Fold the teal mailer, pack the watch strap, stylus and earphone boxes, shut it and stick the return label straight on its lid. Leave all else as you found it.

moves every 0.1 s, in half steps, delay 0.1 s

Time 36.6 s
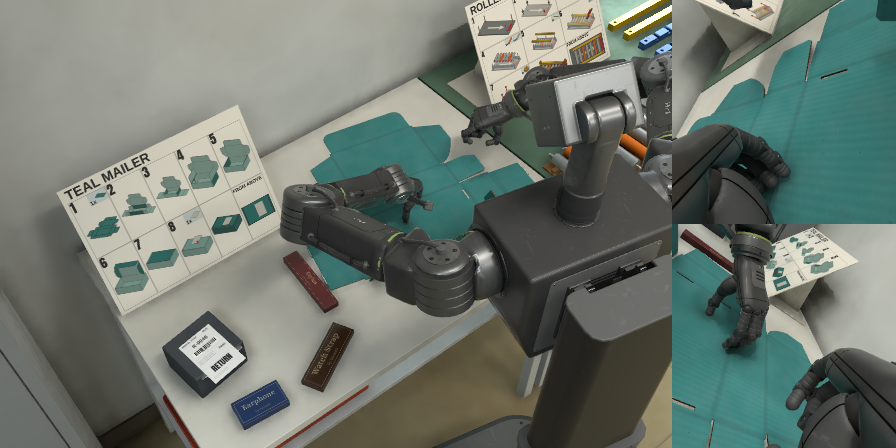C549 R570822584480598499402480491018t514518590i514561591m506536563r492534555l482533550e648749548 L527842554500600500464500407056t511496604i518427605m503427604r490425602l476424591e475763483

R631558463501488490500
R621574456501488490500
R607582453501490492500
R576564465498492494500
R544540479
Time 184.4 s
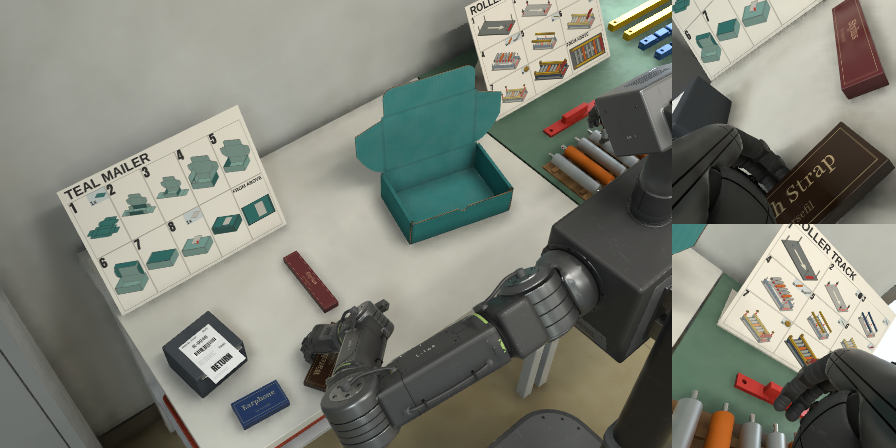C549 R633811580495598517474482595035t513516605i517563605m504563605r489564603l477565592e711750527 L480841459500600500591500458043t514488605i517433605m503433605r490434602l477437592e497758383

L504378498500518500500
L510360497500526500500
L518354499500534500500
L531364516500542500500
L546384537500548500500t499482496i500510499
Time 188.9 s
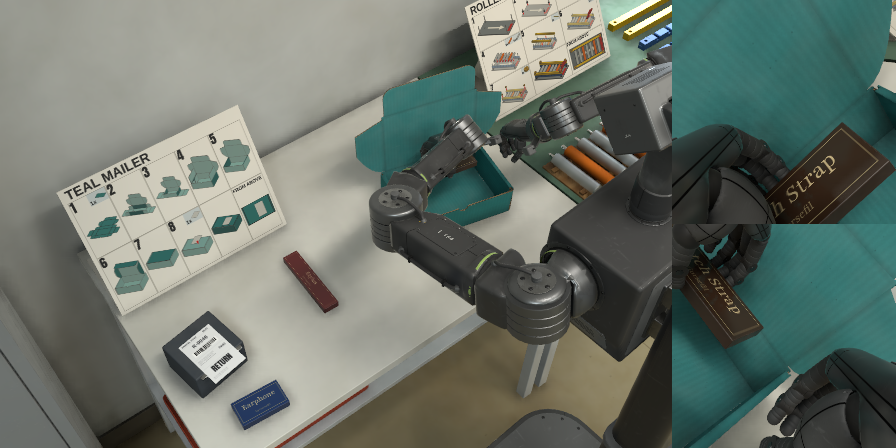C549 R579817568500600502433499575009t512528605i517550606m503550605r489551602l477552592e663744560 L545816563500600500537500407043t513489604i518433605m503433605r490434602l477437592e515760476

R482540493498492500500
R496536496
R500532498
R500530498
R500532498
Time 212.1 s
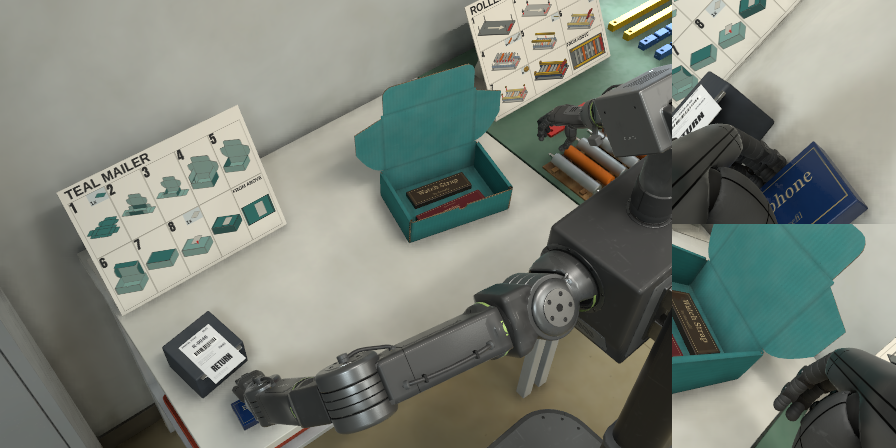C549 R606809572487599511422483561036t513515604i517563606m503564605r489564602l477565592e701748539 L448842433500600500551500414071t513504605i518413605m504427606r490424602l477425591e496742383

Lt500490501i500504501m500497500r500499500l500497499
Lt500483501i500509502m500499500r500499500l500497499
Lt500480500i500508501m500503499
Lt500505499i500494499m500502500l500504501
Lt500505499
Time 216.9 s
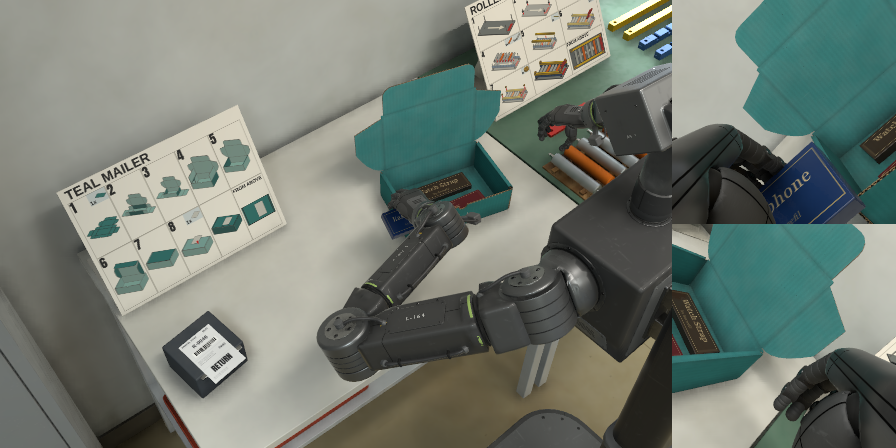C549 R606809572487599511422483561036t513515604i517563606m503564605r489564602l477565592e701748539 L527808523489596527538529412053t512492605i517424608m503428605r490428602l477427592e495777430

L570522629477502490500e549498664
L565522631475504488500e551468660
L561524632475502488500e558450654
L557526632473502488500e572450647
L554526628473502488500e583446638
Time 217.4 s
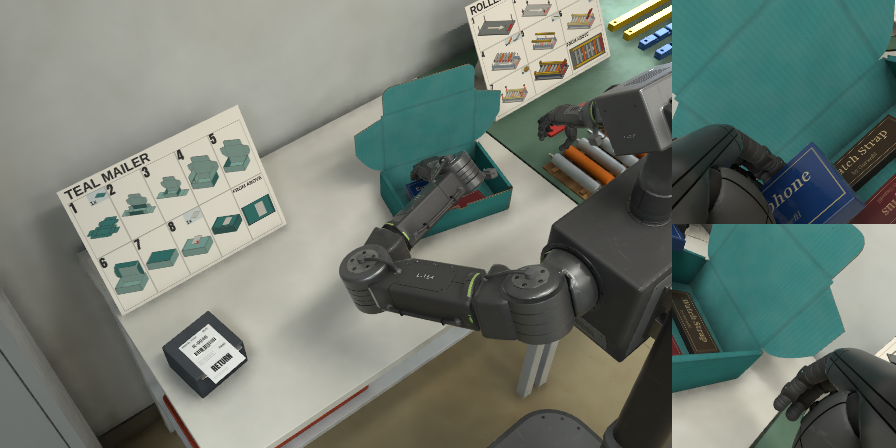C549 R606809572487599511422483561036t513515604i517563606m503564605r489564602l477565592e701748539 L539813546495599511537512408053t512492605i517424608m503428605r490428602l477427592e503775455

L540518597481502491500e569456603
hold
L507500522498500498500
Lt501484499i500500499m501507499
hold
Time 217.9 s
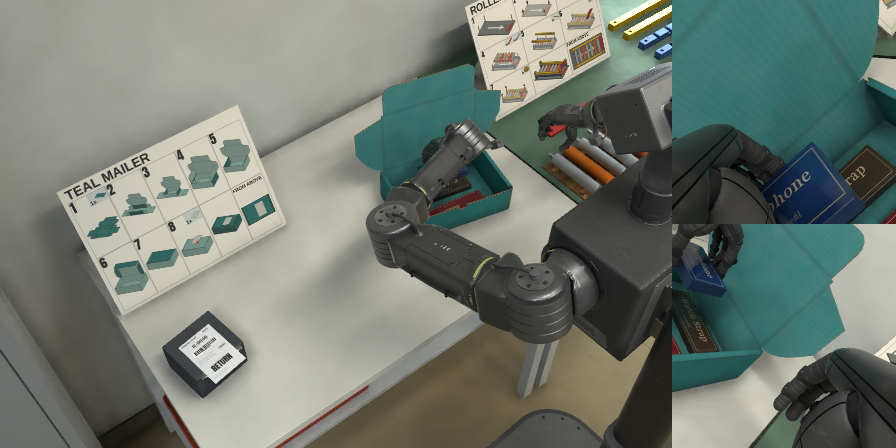C549 R606809572487599511422483561036t513515604i517563606m503564605r489564602l477565592e701748539 L546816560500600500537500407053t512492605i517424608m503428605r490428602l477427592e514768473

hold
L500530500
L502562500t501472495i500507500m500511499r500503500
L502590500t503458487i500517499m500515497r500505499
L504596498t503457486r500506499
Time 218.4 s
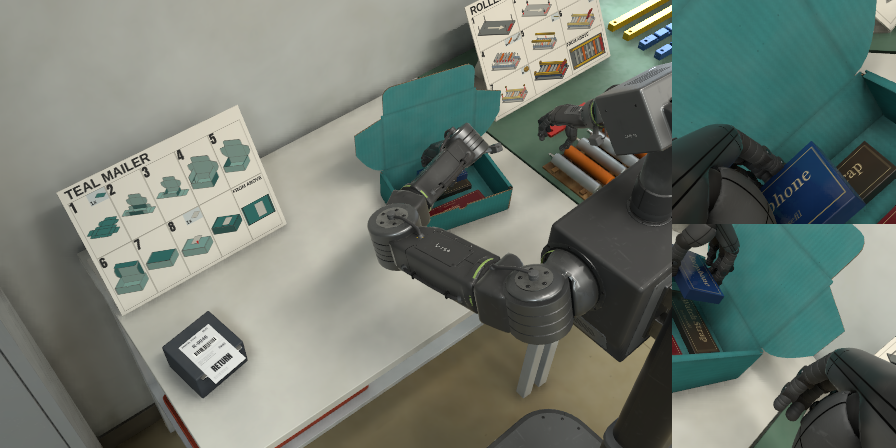C549 R606809572487599511422483561036t513515604i517563606m503564605r489564602l477565592e701748539 L546823561500600500537500407051t513490605i517425608m503428605r490428602l477427592e516771473

L502582498t503457485i500517498m501518496l500502500
L502560496i500517498m501520496r500507500
L502542498t501459485
L500532496t500468491i500513499m500515497r500505500e510510503
L500522496t499489499i500504501m500505500r500502500
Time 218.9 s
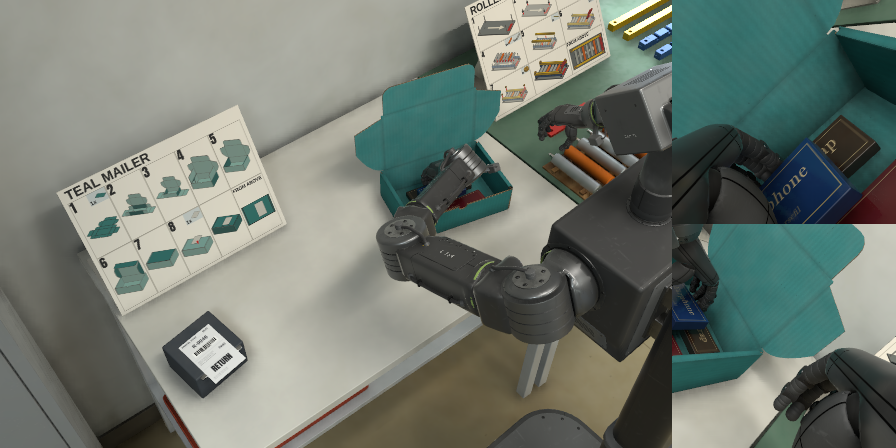C549 R606809572487599511422483561036t513515604i517563606m503564605r489564602l477565592e701748539 L546835561500600500537500407049t515488605i517426607m503428605r489428602l477429592e519777473

L498512496t500501500i500499500m500499500r500499500l500499500
Lt500501500i500499501r500498500l500498500
Lt500501500i500498501m500498500r500498500l500497500
Lt500501500i500498501m500498500r500497500l501499500
Lt499505499i500495499m500495500r500495500l500497499
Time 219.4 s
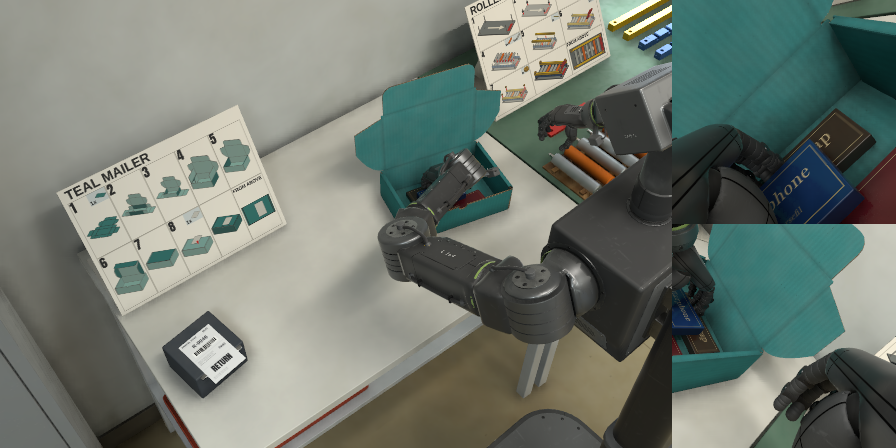C549 R606809572487599511422483561036t513515604i517563606m503564605r489564602l477565592e701748539 L546837561500600500537500407056t515492605i517423607m503425606r489426602l476426592e519778473

Lt498509499i500492498m500496500r500497500l500496499
Lt498508499i500489497m500499500l500497499
Lt498502500i501496498m500502500l500498499
Lt499499500i500507499
Lt500491501i500502501
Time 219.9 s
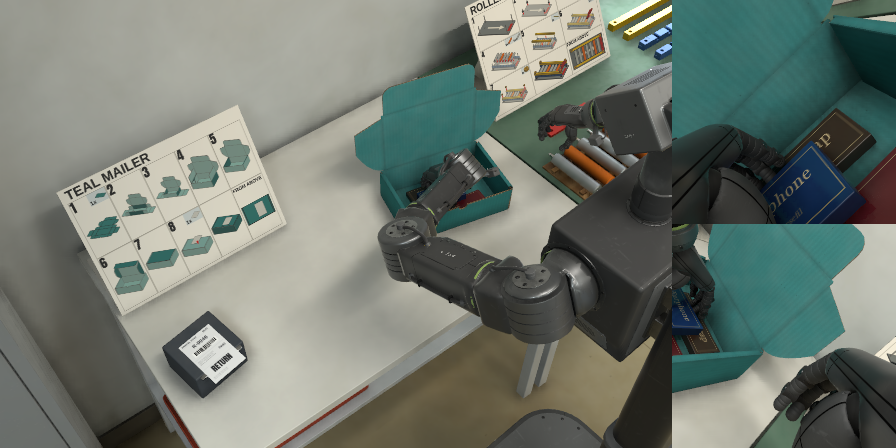C549 R606809572487599511422483561036t513515604i517563606m503564605r489564602l477565592e701748539 L546837561500600500537500407068t513500604i518415605m503423606r489422602l477422591e519778473

Lt501480499i500506502m500505499
Lt500501500i500504500m501500500
Li500502499m500499500
Lt500494500i500494499m500502500r501502500l500501501
L498498496t500503500i500496500m500499500r501501500l500500501
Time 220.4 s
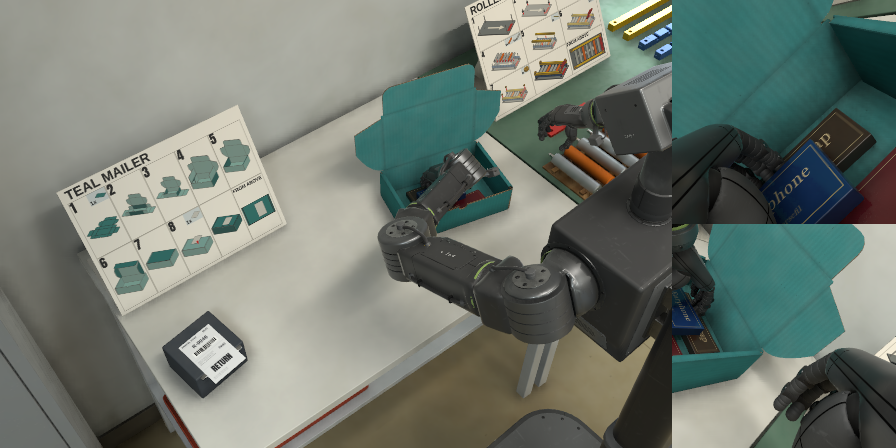C549 R606809572487599511422483561036t513515604i517563606m503564605r489564602l477565592e701748539 L546837561500600500537500407060t513496605i517421606m503424605r489422602l477422590e519778473

Li500504500m500499500
Lt500507500
Li500504499
hold
hold
L500470498
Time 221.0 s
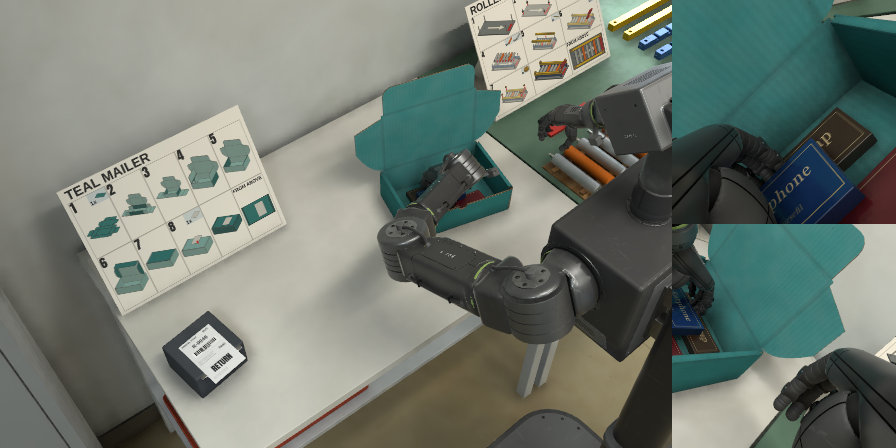C549 R606809572487599511422483561036t513515604i517563606m503564605r489564602l477565592e701748539 L546837561500600500537500407062t513498605i517423605m503423605r490423602l477424591e519778473

L500442498
L500418498
L498412498
L495424492504512500500
L491440485508524501500e461470479
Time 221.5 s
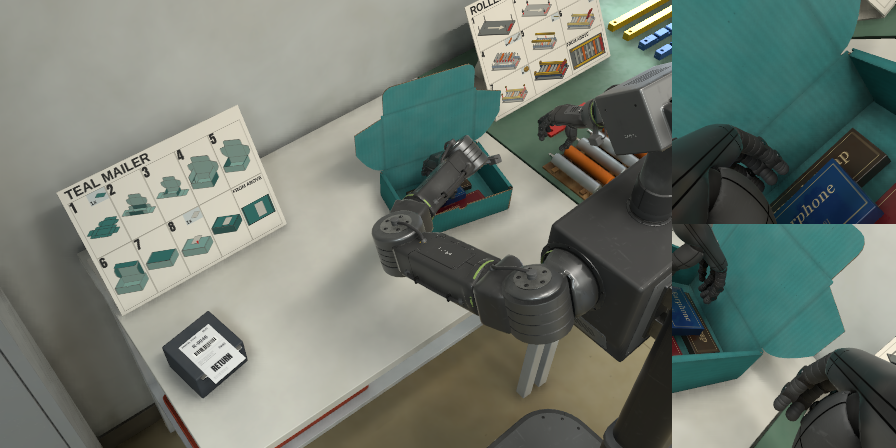C549 R606809572487599511422483561036t513515604i517563606m503564605r489564602l477565592e701748539 L546826561500600501537501407062t513498605i517423605m503423605r490423602l477424591e517774473

L487456479510534501500e454474467
L485462477512538503500
L484466475512540501500
L484466477514540501500
L485466477514540501500
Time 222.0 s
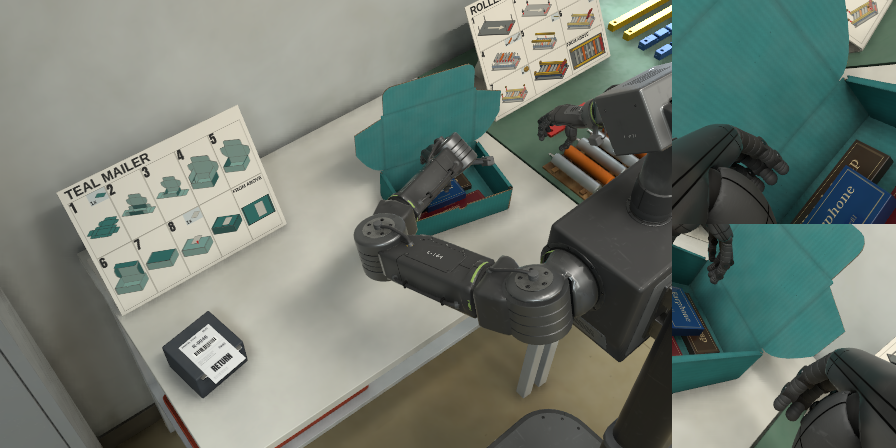C549 R606809572487599511422483561036t513515604i517563606m503564605r489564602l477565592e701748539 L543817557500600508513508401062t513498605i517423605m503423605r490423602l477424591e507768466

L485468477512538501500
L489476481508528501500
L493486487506518500500
hold
hold
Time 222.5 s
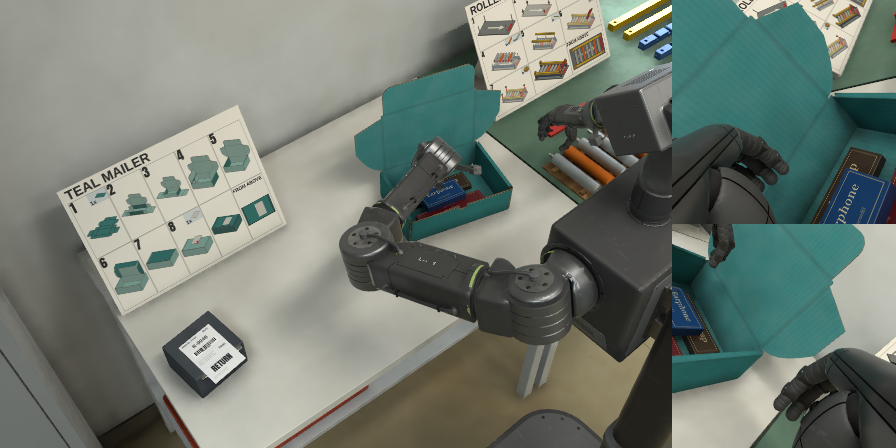C549 R606809572487599511422483561036t513515604i517563606m503564605r489564602l477565592e701748539 L541813555501599514495514401062t513498605i517423605m503423605r490423602l477424591e502766460

L500498498500500500500
hold
hold
L501466482510492501500t500499500i500503500m500503500r500502500l500503501
L500434464522482501500t500494500i500508500m500508500r500508500l500508501
L498416438532474502500t500490500i500512500m500512500r500511500l500510500
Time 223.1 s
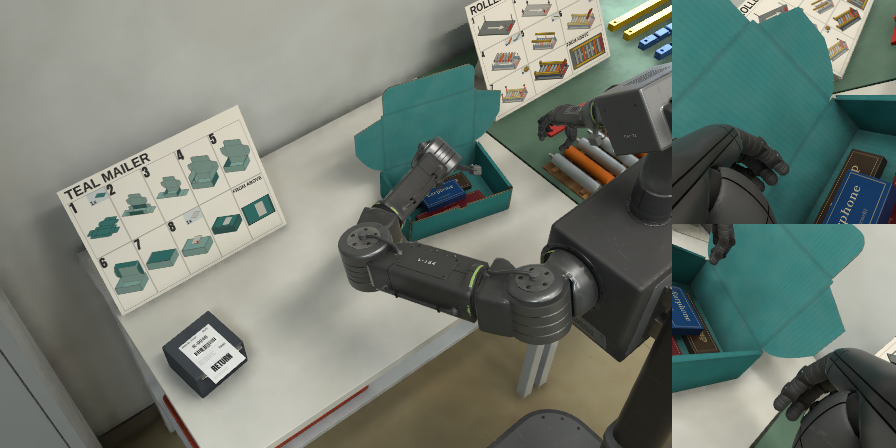C549 R606809572487599510422483561036t513515604i517563606m503564605r489564602l477565592e701748539 L541811554500599516496516401060t513498605i517425605m503425605r490425602l477426592e502766460

L493418417536472502500t500490500i500506500m500507500r500510500
L489434395536472502500t500492500i500505500m500505500r500505500l500500498e464518407
L485452387534474500500t500497500i500504500l500499499e468522402
L490470409526480500500t501483496i500512498m500507498e477518420
L494484443t500498500i500501500m500501500l500501500
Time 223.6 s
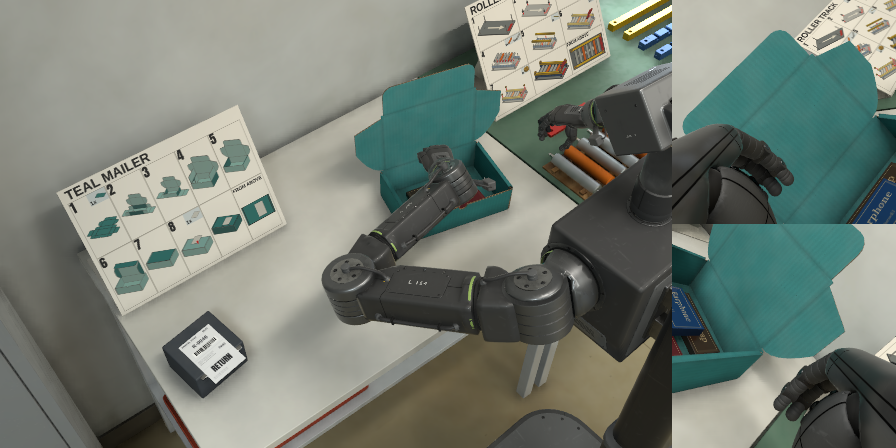C549 R606809572487599510422483561036t513515604i517563606m503564605r489564602l477565592e701748539 L539797537494592539514539409033t513483604i517439605m503437605r490435603l477434592e494769442

hold
Lt499507501
hold
hold
hold
hold
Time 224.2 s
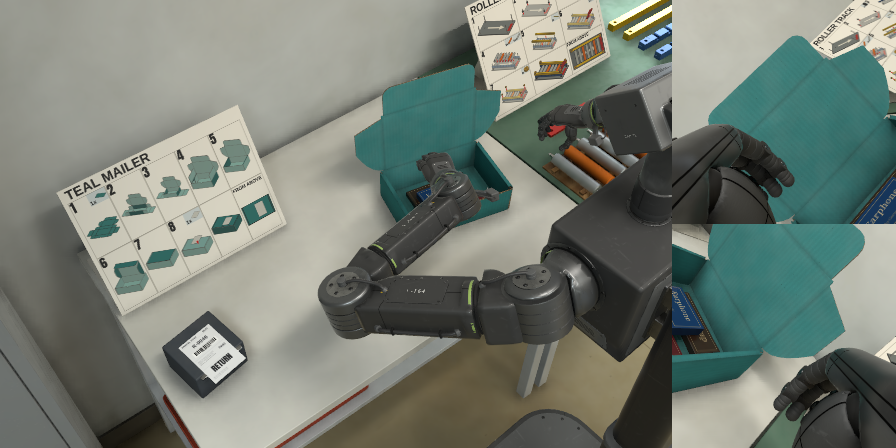C549 R606809572487599510422483561036t513515604i517563606m503564605r489564602l477565592e701748539 L539796534493591541516542411036t512485604i517437605m503436605r490435603l477434592e494770439

R500494496 L500494498
R500482498e498484502 L500482498e500484502
R500464498e498466502 L500464498e500466502
R500444498e500450500 L500444496e500448502
R500432496e500444500 L500434496e500440502
R500432496e500442500 L500434496e500440502
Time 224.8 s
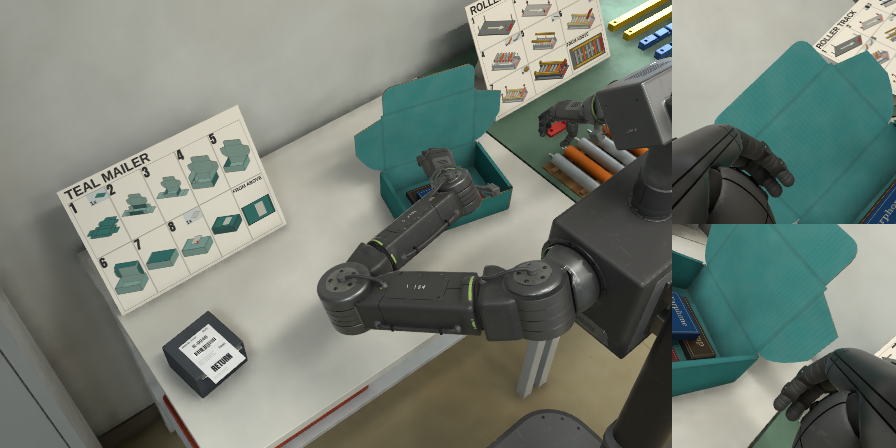C549 R606804572487599510422483561036t513515604i517563606m503564605r489564602l477565592e701744539 L539792534493591541516542411036t512485604i517437605m503436605r490435603l477434592e494766439

R500436496e498442502 L500436498e500440502
R500440498e498442502 L500438498e500442502
R500448498e496442504 L498446498e500446500
R500462498e494450506 L500462496e502456498
hold
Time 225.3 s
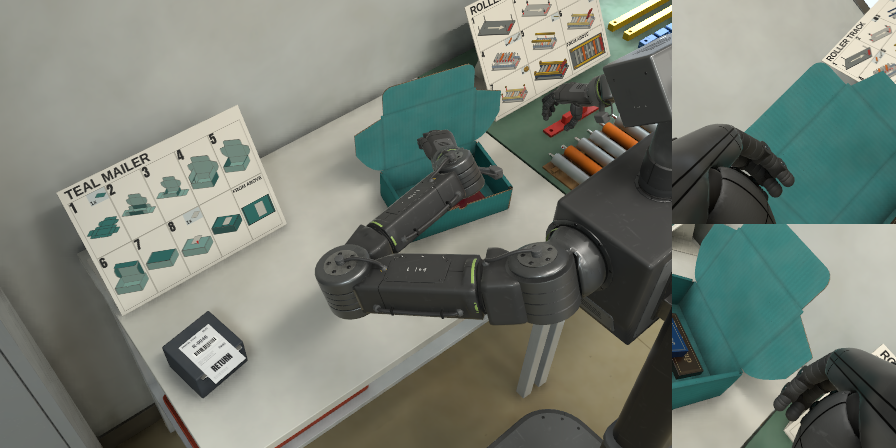C549 R606792572487599510422483561036t513515604i517563606m503564605r489564602l477565592e701731539 L539779534493591541516542411036t512485604i517437605m503436605r490435603l477434592e494753439

L500492496
hold
hold
hold
B504503495
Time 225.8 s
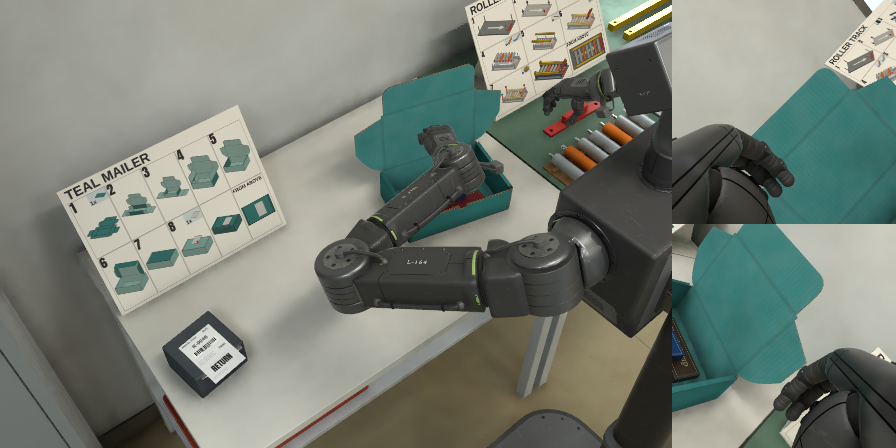C549 R606790572487599511422483561036t513515604i517563606m503564605r489564602l477565592e701729539 L539778534493591541516542411036t512485604i517437605m503436605r490435603l477434592e494751439

B515509484
B529516470
B539520460
B540521458
R494502504500500500500 B534518465
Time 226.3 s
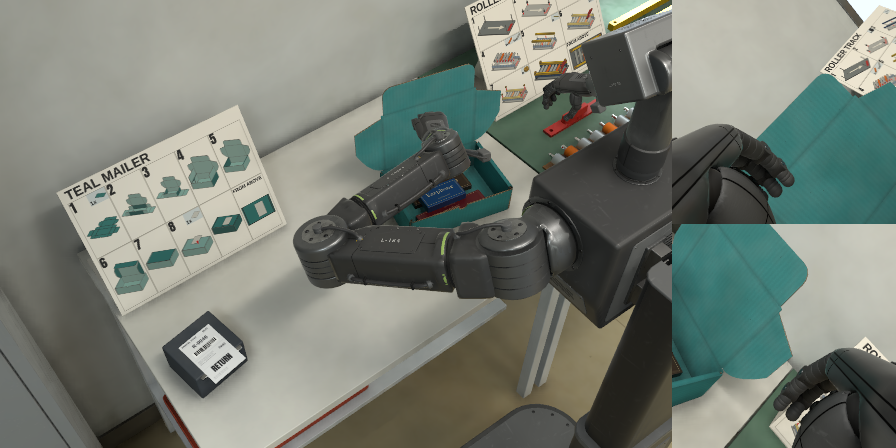C549 R605789577488598512428483567036t513515604i517563606m503564605r489564602l477565592e698729537 L535777546497591542508542410036t512485604i517437605m503436605r490435603l477434592e483751452

B522512478
hold
hold
hold
hold
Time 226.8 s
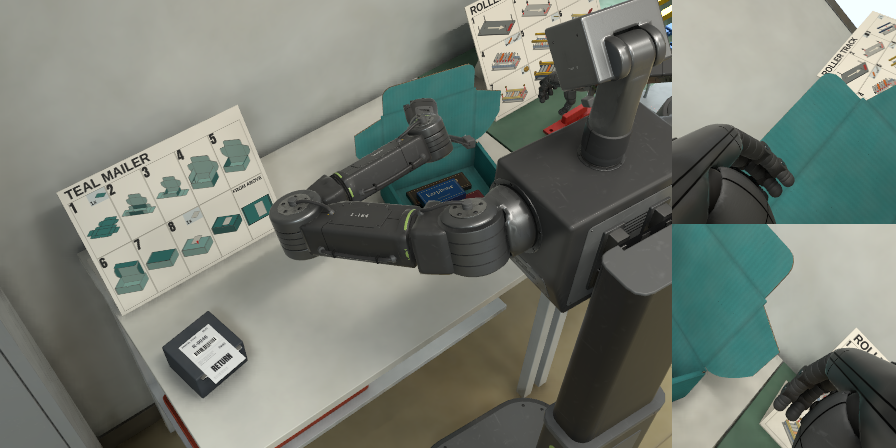C549 R606789581488598513432482571036t513515604i517563606m503564605r489564602l477565592e695729534 L534777553499591542503542409036t512485604i517437605m503436605r490435603l477434592e475751466

hold
hold
hold
hold
hold
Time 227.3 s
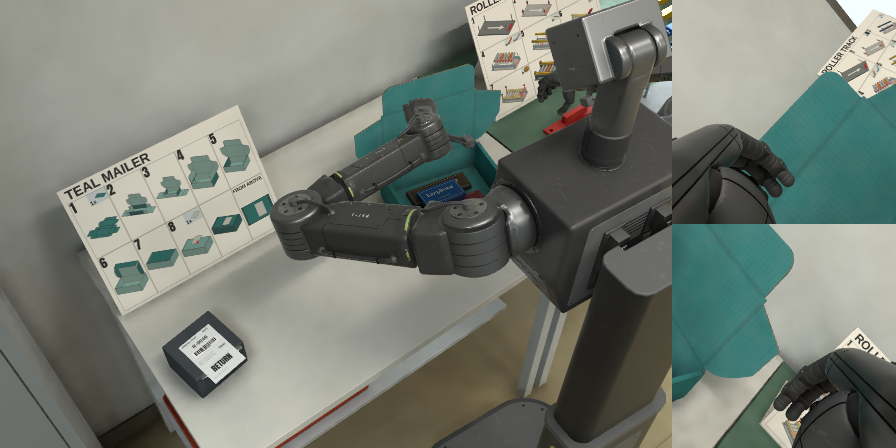C549 R605790582488599512432483571036t513515604i517563606m503564605r489564602l477565592e694729535 L533778554499591542503542409036t512485604i517437605m503436605r490435603l477434592e475751466

hold
hold
hold
R498502498486506501500t500498500i500502500m500502500r500502500l500503500 L503468516504496500500
R502506498474512502500 L508436537508494501500
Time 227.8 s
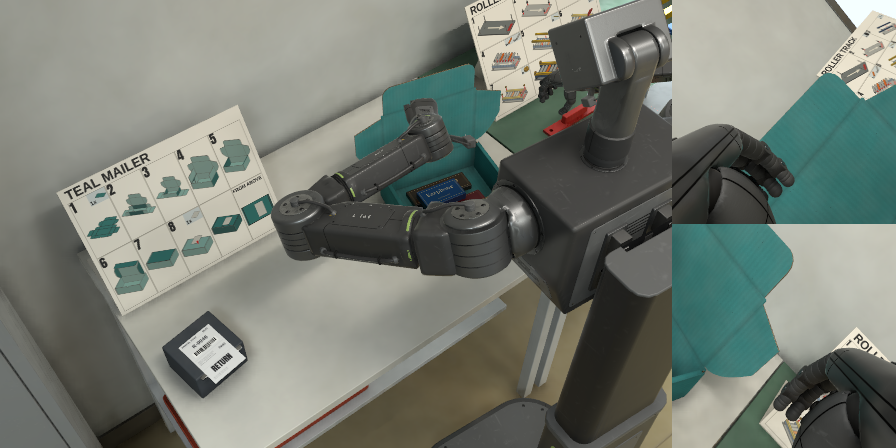C549 R605790582488598512432483571036t513515604i517563606m503564605r489564602l477565592e694729535 L533777554499591542503542409036t512485604i517437605m503436605r490435603l477434592e475751466

R502510500462518505500 L512414563510492501500
R502512506457520507500 L513414581508492501500
R499510510455518511500 L511428599508492501500e537464579
R497510512455518513500 L507446607508492501500e543470577
R495508514457518517500 L501474612508492501500e547486569
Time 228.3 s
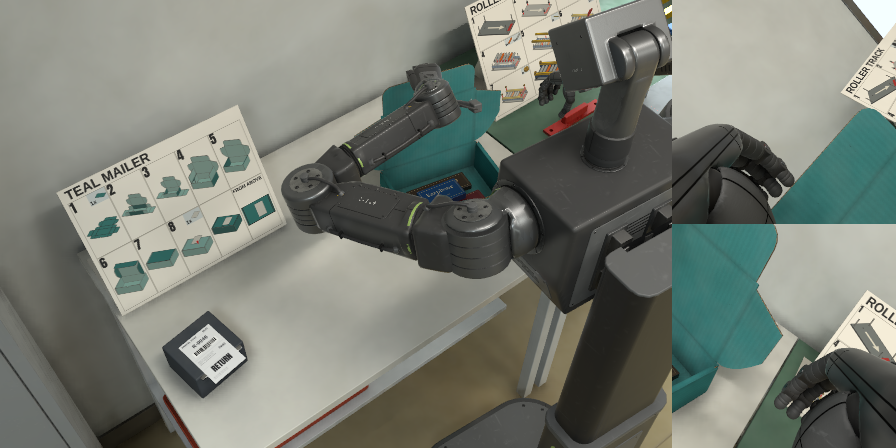C549 R605792582483597486442501581039t513513604i517565606m503566605r489566602l477568592e692728539 L535763570496589546508546412036t512485604i517437605m503436605r490435603l477434592e481745480

R493508514460518521500 L497498608510494501500e548500559
R493506518464520528500 L495510580
R491506521468520532500
R486506525474524534500
R484506527480526537500
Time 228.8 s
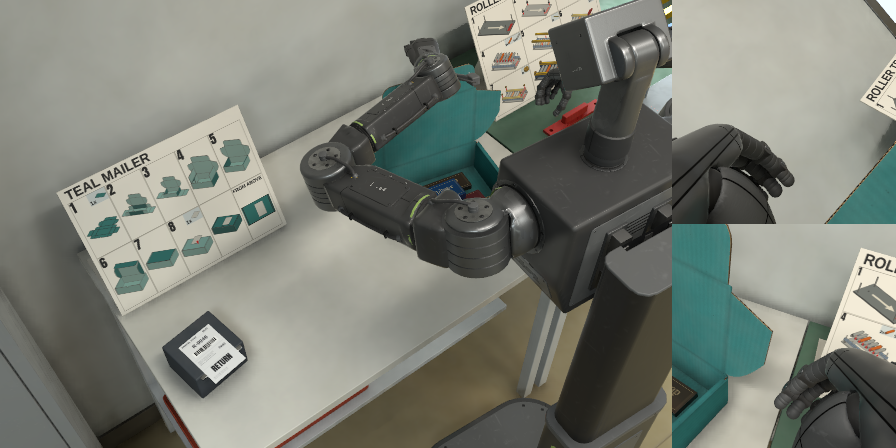C549 R603794585466588467450512586040t513513604i517565606m503566605r489566602l477568592e690727541 L535763585495587549510549414036t512485604i517437605m503436605r490435603l477434592e487745488

R482504527486530537500
R482506527491532538500
R480506529496536536500
R478506527500536534500e491516507 Le502500500
R478504523502534530500e494524506 Le502498502
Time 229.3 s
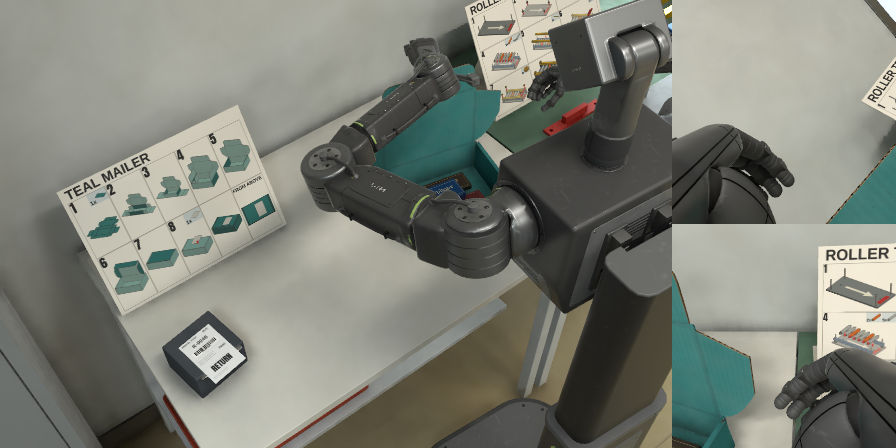C549 R599795591439574470466510593040t513513604i517565606m503566605r489566602l477568592e689729542 L535763585495587550510550414036t512485604i517437605m503436605r490435603l477434592e487745488

R477504515502530526500e496536500
R477504511502528524500
R477502513502528524500
R477502516504532524500
R475502520506536524500
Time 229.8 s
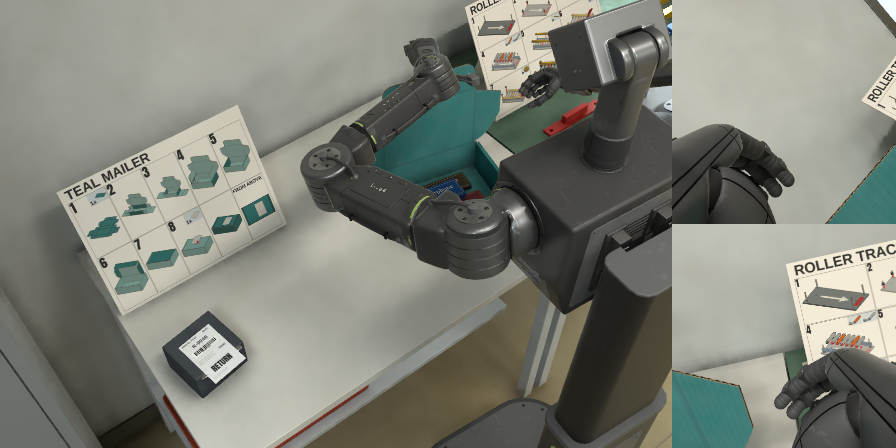C549 R594796595423562484483504599040t513513604i517565606m503566605r489566602l477568592e688735542 L535763585495587550510550414036t512485604i517437605m503436605r490435603l477434592e487745488

R470502524506542526500
R468502526506544526500e479592487
R464504526506546526500e471600484
R471504520505540520500e471588484
hold
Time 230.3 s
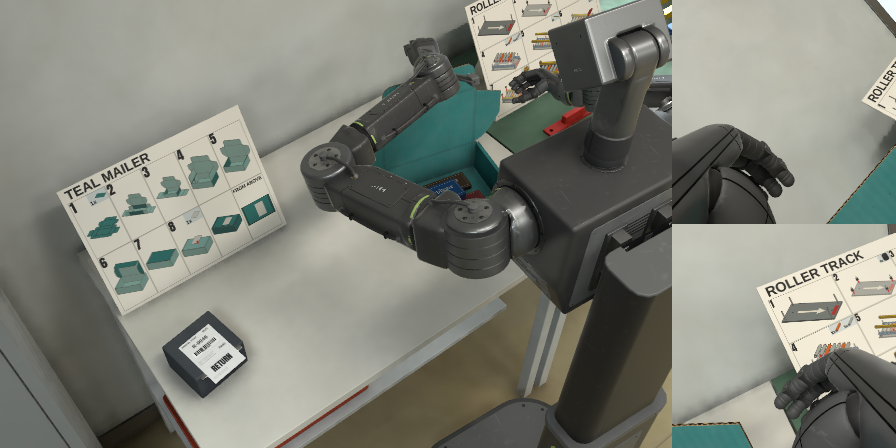C549 R587796601413548510511500599040t513513604i517565606m503566605r489566602l477568592e685754539 L535763585495587550510550414036t512485604i517437605m503436605r490435603l477434592e487745488

hold
hold
hold
hold
L498518494t500496500i500504500m500504500r500504500l500504500
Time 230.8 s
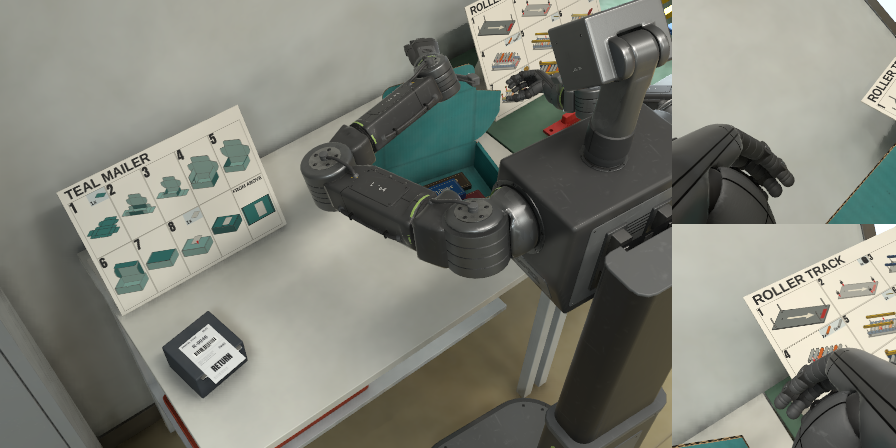C549 R586797602412546516518500598040t513513604i517565606m503566605r489566602l477568592e684757539 L535763585495587550510550414036t512485604i517437605m503436605r490435603l477434592e487745488

L501540492500500502500t500494500i500505500m500505500r500505500l500505500
L501558490i500505500m500505500r500506500l500505500
L501562490t500495500i500505500m500505500r500506500l500505500
L501546492t500496500i500504500m500505500l500505500
Lt500495499i500503499m500502499l500503500
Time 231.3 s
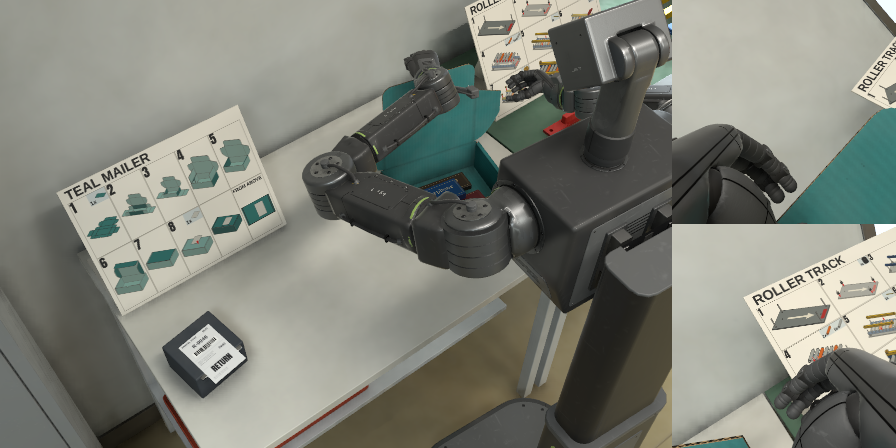C549 R586797602412546516518500598040t513513604i517565606m503566605r489566602l477568592e684757539 L535771584494587550509550414023t513479605i517443605m503443605r490443603l477441592e487749487

L500512494t501484495i500509497m500505498
Lt500497500i500503500m500503500r500504500l500503500
Lt500500501i500501501m500503501r500506500l500505500
Lt500503502i500500501m500503501r500506500l500505500
Lt500499501i500503500m500505500r500506500l500505500
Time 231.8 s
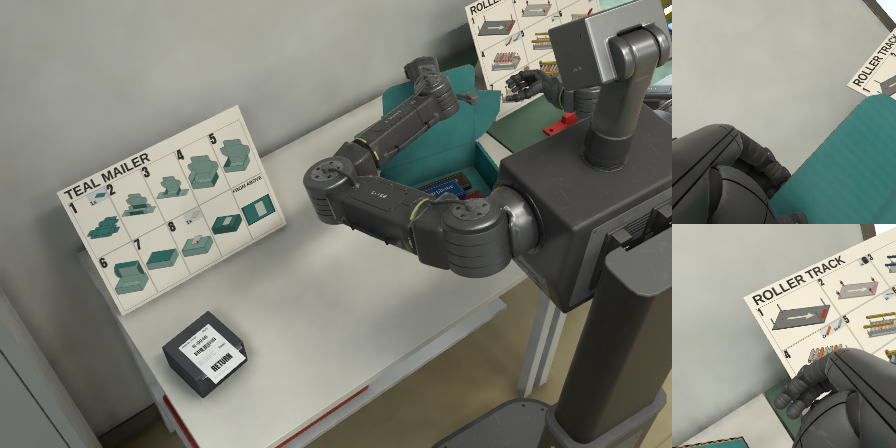C549 R586797602412546516518500598040t513513604i517565606m503566605r489566602l477568592e684757539 L535774584494587550509550414011t513472604i517448605m503448605r490449603l477447592e488751486

Lt500497500i500504500m500505500r500506500l500505500
Lt500496500i500504500m500505500r500506499l500505500
Lt500496500i500499500m500505500r500505499l500505500
Lt500499500i500501500l500504500
Lt502483493i500510496m500503497
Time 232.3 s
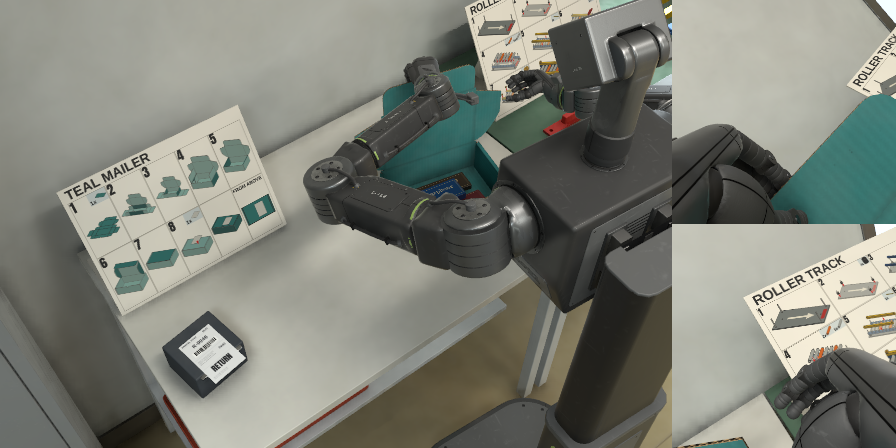C549 R586797602412546516518500598040t513513604i517565606m503566605r489566602l477568592e684757539 L535774584494587550509550414004t513470605i517450605m503455605r490457602l477454592e488751486

Lt504469483i499519492m501507495
Lt506462474i499523488m501510494
Lt505465476
Lt505466477i498523489m500511494r501506497l500502500
Li499523488m500512493l501502500
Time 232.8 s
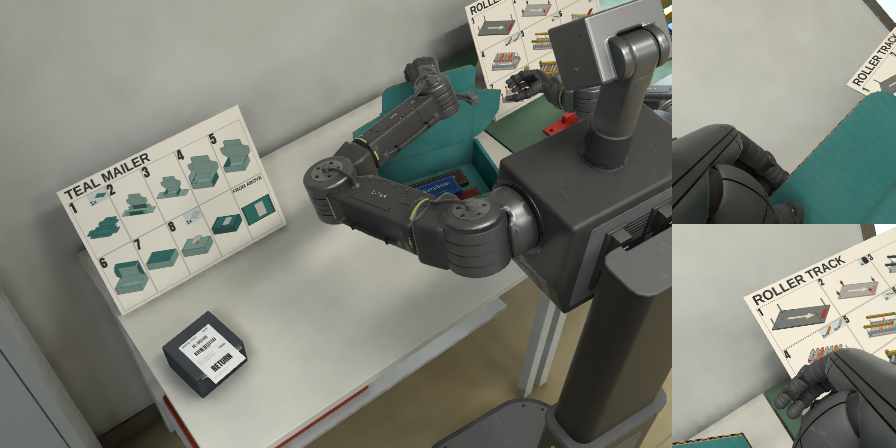C549 R586797602412546516518500598040t513513604i517565606m503566605r489566602l477568592e684757539 L535774584494587549509550414000t514464602i517453604m504456604r490457602l476456592e488751486

hold
L503498486512500501500t504466477
L506500474524500502500l501503499
L511504463536500502500
L513510457542500505500
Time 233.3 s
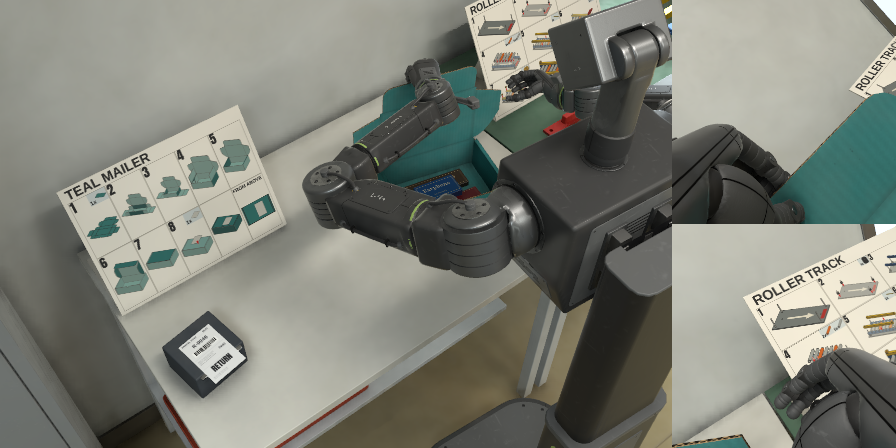C549 R586797602412546516518500598040t513513604i517565606m503566605r489566602l477568592e684757539 L535774582494583555509555417000t514465603i517454605m504457604r490459601l477457592e487753485

L513516455546500505500e501568452
L515520455548500505500e507572448
L513528457550500503500e514574447
L513536461550500503500
L510544467550500503500
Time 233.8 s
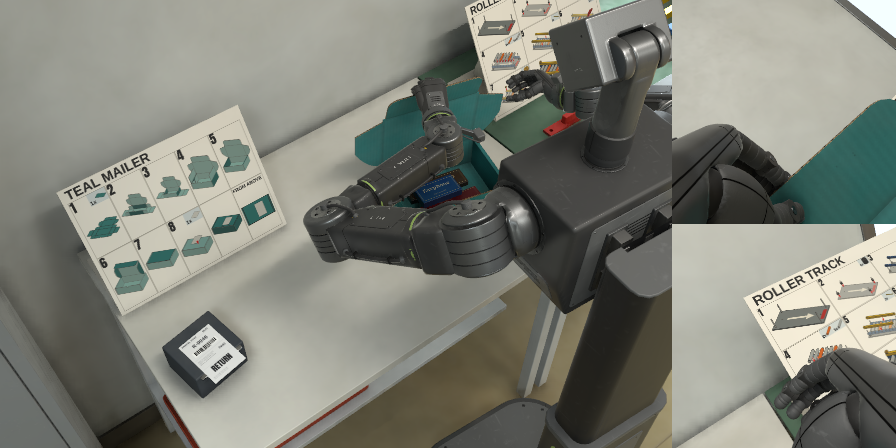C549 R586797602412546516518500598040t513513604i517565606m503566605r489566602l477568592e684757539 L538775575491563577506577437000t513465603i517454605m504457604r490459601l476457592e487765475

R498500500 L508552470550500503500
L505558478550500503500t506466476i499522488m500511494r500504498l501502499
L505562482548500503500
L503562488548500503500
L505560490546500503500i499520489
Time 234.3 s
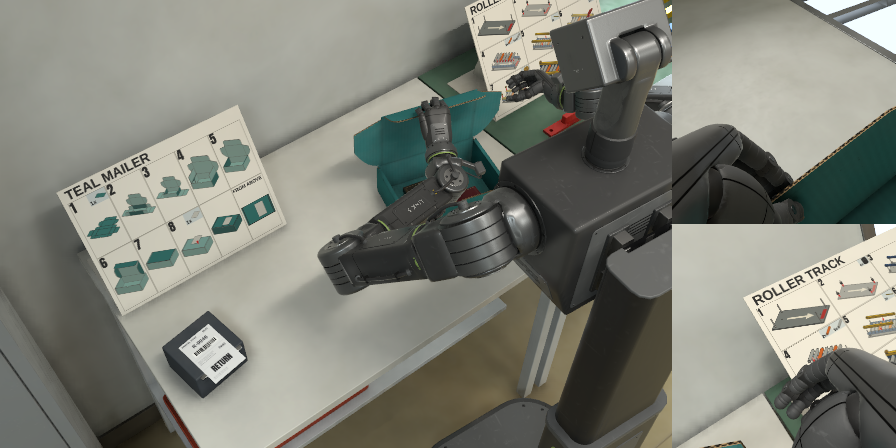C549 R586797602412546516518500598040t513513604i517565606m503566605r489566602l477568592e683758539 L539782571489535593503594466000t514464603i517455604m507456604r489457602l477458592e493778467

L505548492538502503500
L502532494524502502500t506464474i499518491l499501500
L500512498504502498500
L500494500488500497500e490492499
L500482500476500496500
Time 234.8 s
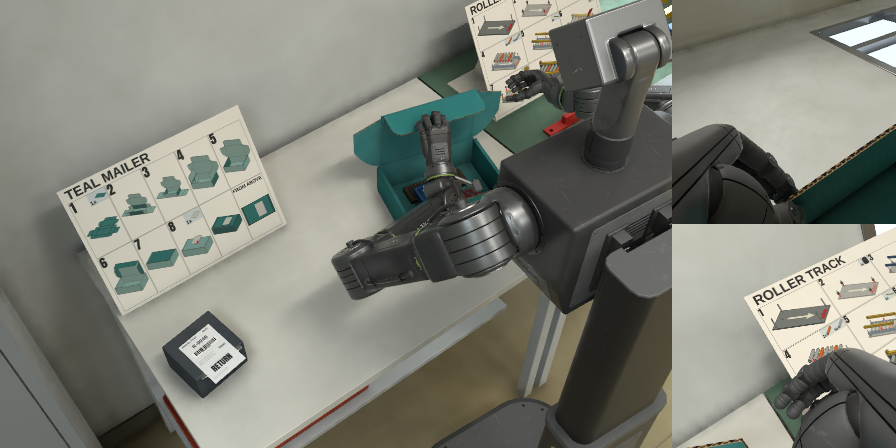C549 R586797602413546516518500598040t513513604i517565606m503566605r489566602l477568592e683757539 L540788570489516598501599484000t513466603i517456604m507455604r489456602l477458592e499783467

L500474500470500494500
L498466504464502494500
L497460508458502493500t505469482i499513494m497510495r501504498l499500500
L497464508464502496500t501489496i500505498m499503499r500501499l500499500
L500472504474502496500t500501500i499500500m501499500r500499500
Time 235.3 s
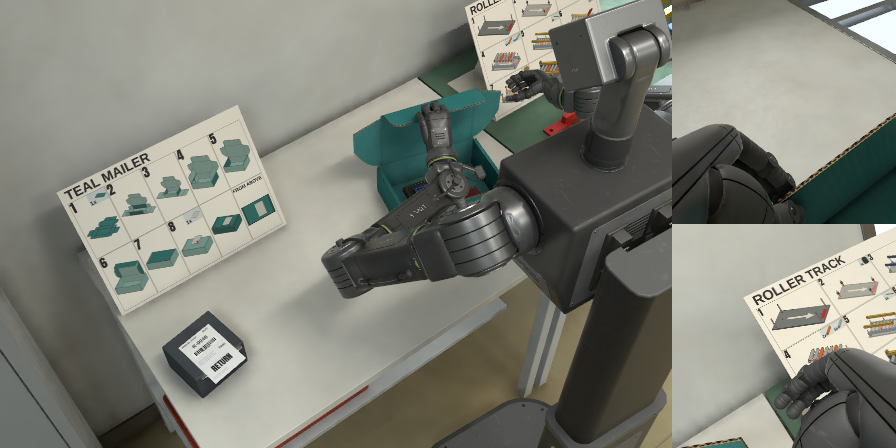C549 R586797602412546516518500598040t513513604i517565606m503566605r489566602l477568592e683757539 L539783571489537592504593464000t513466603i519456604m505456604r489457601l477458592e495780466

L500480502484502499500t500501500i499499500m502498500r500498500l500499500
L500484502490502499500t500501500i499499500m501497500r500497500l500498500
L498486502490500499500t500502499i500498499m501497500r500497500l500497500
L500480496490500499500t500503499i500498499m501497500r500496500l500496500
L508460474488500497500t500509501i500491500m501491501r500491500l499489500
